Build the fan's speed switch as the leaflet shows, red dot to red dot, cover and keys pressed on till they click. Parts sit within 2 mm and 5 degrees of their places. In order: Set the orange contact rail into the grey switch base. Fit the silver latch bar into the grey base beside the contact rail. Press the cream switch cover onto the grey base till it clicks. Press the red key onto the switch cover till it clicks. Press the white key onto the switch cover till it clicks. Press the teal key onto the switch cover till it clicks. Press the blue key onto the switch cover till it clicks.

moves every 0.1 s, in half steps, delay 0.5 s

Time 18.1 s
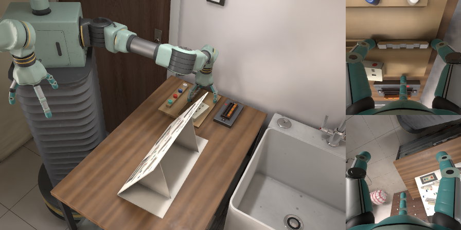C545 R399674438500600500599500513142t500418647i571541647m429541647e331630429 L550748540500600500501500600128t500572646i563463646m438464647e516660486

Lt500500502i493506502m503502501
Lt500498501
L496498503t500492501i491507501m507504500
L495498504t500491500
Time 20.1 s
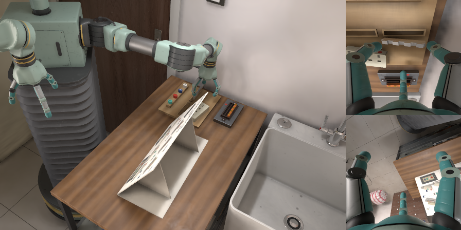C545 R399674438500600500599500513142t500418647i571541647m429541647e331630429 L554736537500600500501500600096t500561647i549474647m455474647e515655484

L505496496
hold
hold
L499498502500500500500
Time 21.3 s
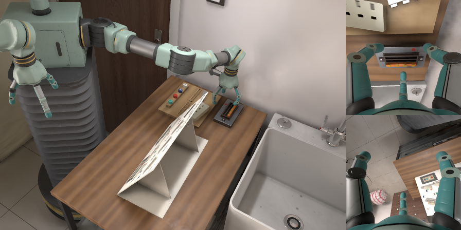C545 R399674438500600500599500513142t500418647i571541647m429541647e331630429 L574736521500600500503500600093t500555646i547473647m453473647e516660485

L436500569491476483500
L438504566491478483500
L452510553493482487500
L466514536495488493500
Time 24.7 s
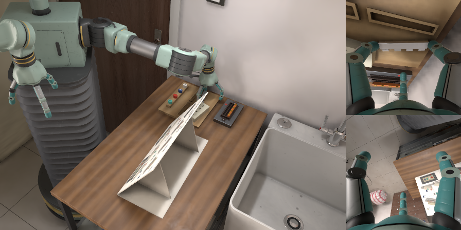C545 R399674438500600500599500513142t500418647i571541647m429541647e331630429 L559747538516599495481508598107t500565648i555467647m451472647e517662486

L497480501
L497462501500500500500i492510501
L496450503
L497446498
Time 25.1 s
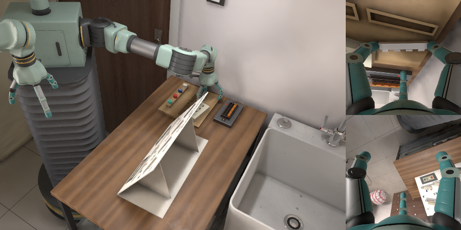C545 R399674438500600500599500513142t500418647i571541647m429541647e331630429 L559748538516599494481509598102t500564646i554467646m456475647e517662487

L500452484499504497500i493511501
L506460464496508495500
L511474440495512493500
L515484424494516490500
L518492411493518487500
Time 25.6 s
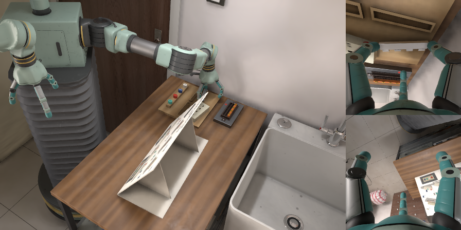C545 R399674438500600500599500513142t500418647i571541647m429541647e331630429 L559742538516599494481509598102t500564646i554467646m456475647e516658485

L519494410492518486500
L519494410492518486500e467498456
L517498413494516485500e468502459
L515506421496516486500
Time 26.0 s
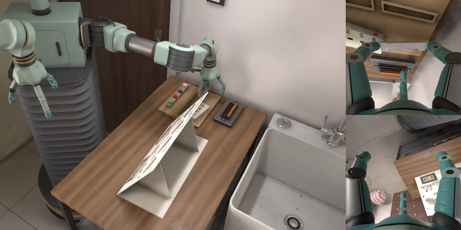C545 R399674438500600500599500513142t500418647i571541647m429541647e331630429 L560737533518598492485510598102t500564646i554468646m456475647e514655482

L511518435495512488500
L507528458
L504532477497504496500
L502522492
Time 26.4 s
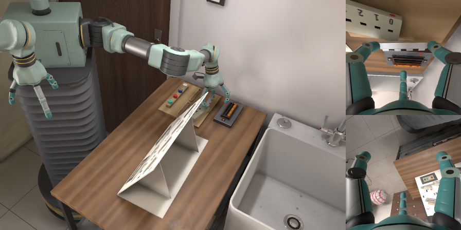C545 R399674438500600500599500513142t500418647i571541647m429541647e331630429 L564736517524596486496515599102t500564646i554468646m456475647e509655474

L498510499
hold
hold
hold
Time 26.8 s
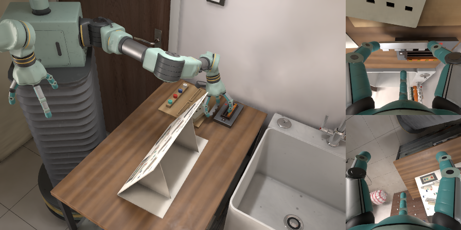C545 R399674438500600500599500513142t500418647i571541647m429541647e331630429 L567739505530594482505517598102t500564646i554468646m456475647e505657469

L498504499
L498510499t499493501i493509501
L498514499t499493501m499499500
L497510501t499494501
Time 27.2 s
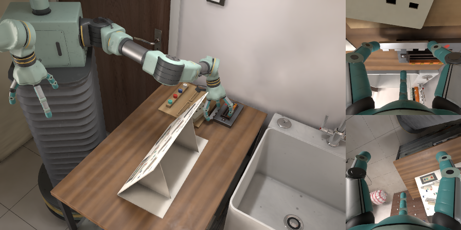C545 R399674438500600500599500513142t500418647i571541647m429541647e331630429 L567742504530594482506517598102t500564646i554468646m456475647e504659469

L497506501
L496504503t499493500
L496506503
L497506501
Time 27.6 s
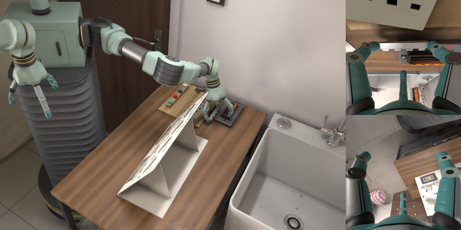C545 R399674438500600500599500513142t500418647i571541647m429541647e331630429 L567744503530594482506517598103t500565647i555468646m456475647e504661469

L499508502
L500506500t499491501i491508500m502502500
L503506499t500492500i489502499m503502499
L504504497t500493500m504502499
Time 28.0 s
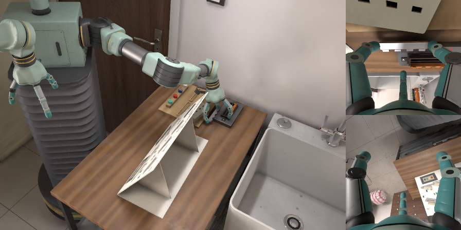C545 R399674438500600500599500513142t500418647i571541647m429541647e331630429 L567745503530594482506517598103t500565646i554468647m456474647e504662469

L505504496t500493500i491500500
Li494502500m502501500
L498496499t500498500i505497500m493496500
L495488502i506496500
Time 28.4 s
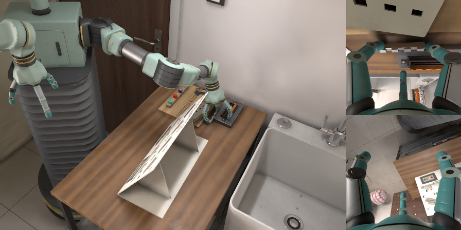C545 R399674438500600500599500513142t500418647i571541647m429541647e331630429 L567747504530594482506517598092t500559647i549476647m457476647e505663469

L494488503
Lt500497500
hold
hold
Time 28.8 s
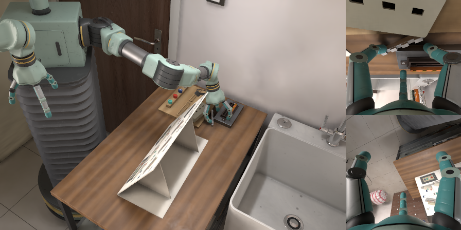C545 R399674438500600500599500513142t500418647i571541647m429541647e331630429 L567748503530594482506517598085t500556646i542476646m460477646e505664469

Le503486502
Le508466509
Le518450521
Le519440527
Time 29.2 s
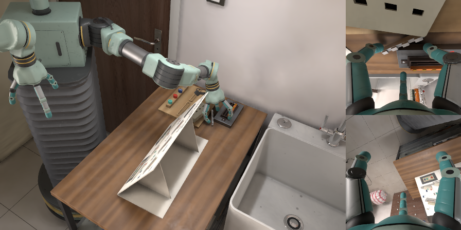C545 R399674438500600500599500513142t500418647i571541647m429541647e331630429 L567747503530594482506517598094t500555646i548472646m453473646e504663469

Le518442529
L497498501
hold
hold
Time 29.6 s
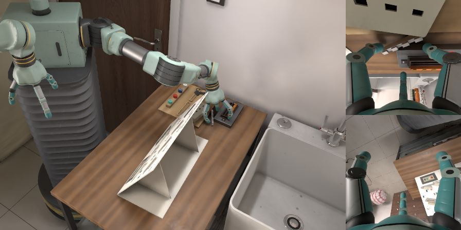C545 R399674438500600500599500513142t500418647i571541647m429541647e331630429 L567747504530594482506517598094t500554646i548472646m453473646e506658471

hold
L497482501t500506501i504498501m495497501e497488498
L499470502t500516500i511493500m488493500e497480501
L499462502501494503500t500521499i514492500m486492500e496474500
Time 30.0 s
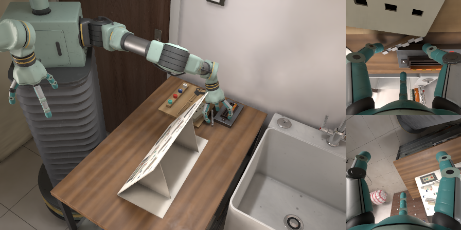C545 R399674438500600500599500513142t500418647i571541647m429541647e331630429 L567747504530594482506517598093t500554646i548472646m453473646e508651474

L500464504501486507500t500512499e493480496
L503474504503472515500t500503500
L507484504504462521500
L511492501507452525500
L511496504510448524500
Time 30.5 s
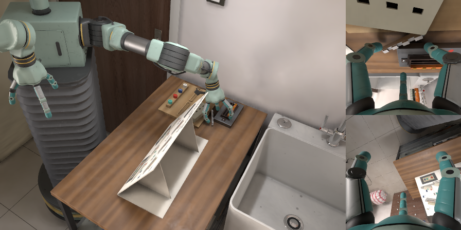C545 R399674438500600500599500513142t500418647i571541647m429541647e331630429 L567744503530594482506517598112t500565647i555468647m445468647e508647475

L510500503509452521500
L506504506507460516500
L503510504506472510500
L500516504
